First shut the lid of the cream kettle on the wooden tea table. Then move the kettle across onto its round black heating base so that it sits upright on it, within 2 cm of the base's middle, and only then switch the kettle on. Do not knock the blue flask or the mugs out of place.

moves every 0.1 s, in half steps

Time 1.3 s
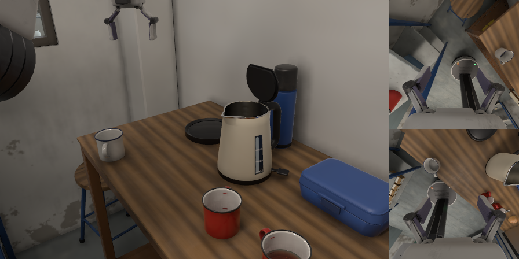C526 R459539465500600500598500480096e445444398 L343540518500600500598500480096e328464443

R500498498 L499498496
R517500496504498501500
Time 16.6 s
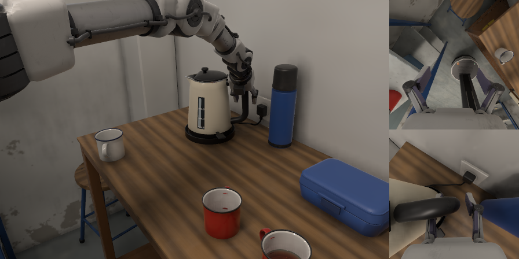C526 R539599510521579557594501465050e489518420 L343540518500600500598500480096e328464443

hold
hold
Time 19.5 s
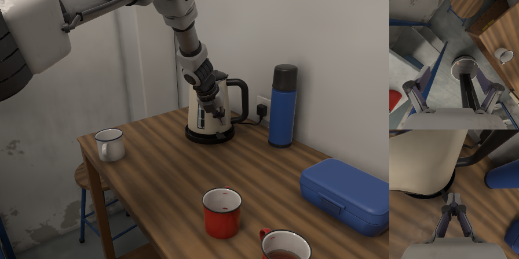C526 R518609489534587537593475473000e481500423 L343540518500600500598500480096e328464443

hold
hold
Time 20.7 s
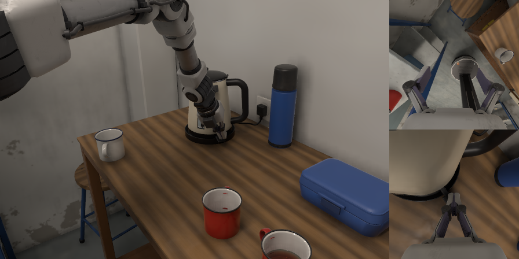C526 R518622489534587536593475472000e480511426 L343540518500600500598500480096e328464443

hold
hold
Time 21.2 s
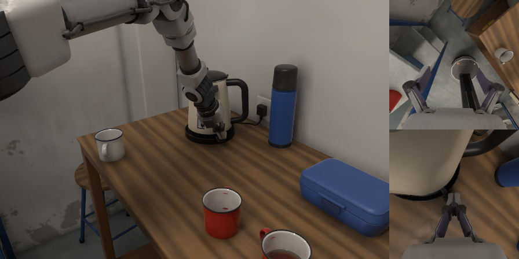C526 R518621489534587536593475472000e480510426 L343540518500600500598500480096e328464443

R491418487
R479406476500500500540
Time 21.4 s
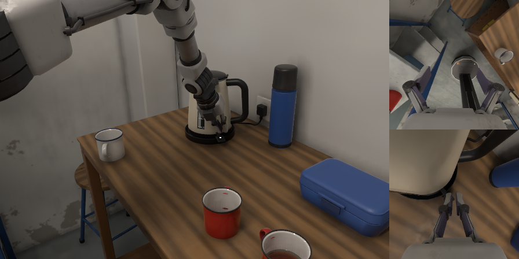C526 R518614489534587536593475472018e481503424 L343540518500600500598500480096e328464443

R469400466500500500540
R463402458500500500540
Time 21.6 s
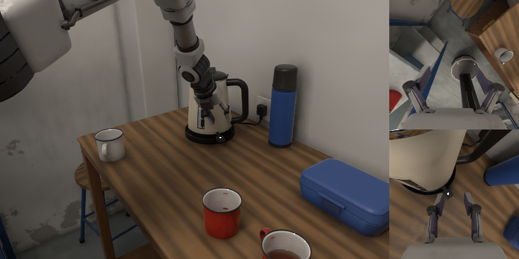C526 R516607487534587537593475472044e481493421 L343540518500600500598500480096e327463443

R465418458500500500540
R471438466498500500521
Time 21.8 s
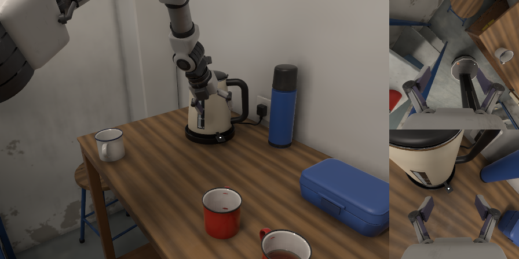C526 R512595483534586537593475472092e481484417 L343539518500600500598500480096e327464443

R482464479
hold
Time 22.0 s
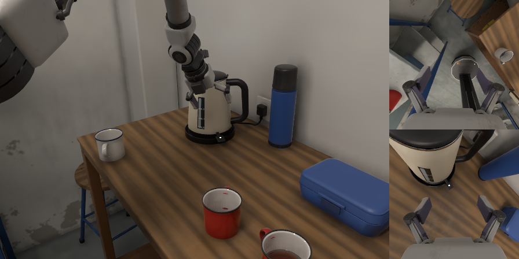C526 R510591481534586537593475472096e480480415 L343540518500600500598500480096e328464443

hold
R497500495
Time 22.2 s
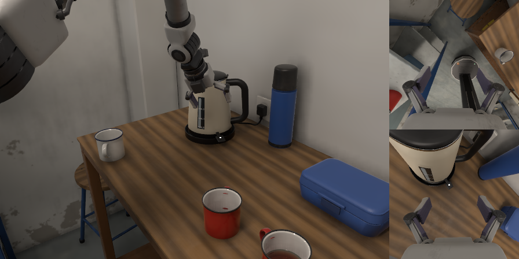C526 R510591480534587536593475472096e480480415 L343540518500600500598500480096e328464443

hold
hold
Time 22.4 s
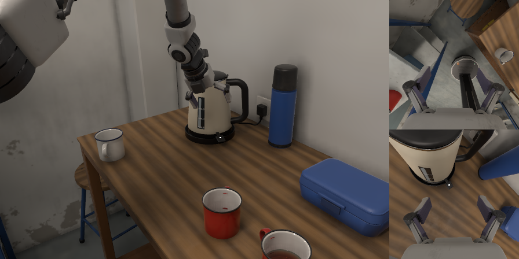C526 R510591480534587536593475472096e480479415 L343540518500600500598500480096e328464443

hold
hold
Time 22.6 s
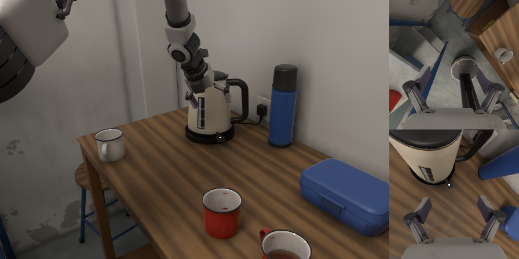C526 R510591480534587536593475472096e480479415 L343540518500600500598500480096e328464443

hold
hold
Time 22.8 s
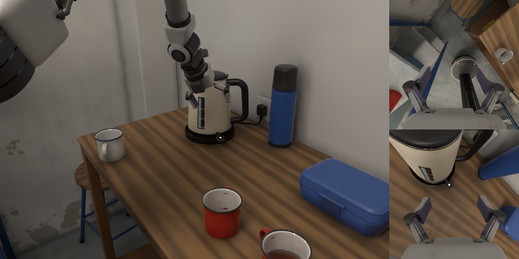C526 R510591480534587536593475472096e480479415 L343540518500600500598500480096e328464443

hold
hold
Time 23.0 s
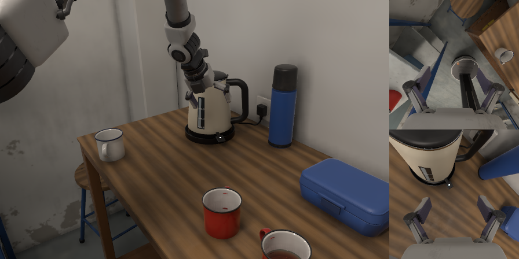C526 R510591480534587536593475472096e480479415 L343540518500600500598500480096e328464443

done
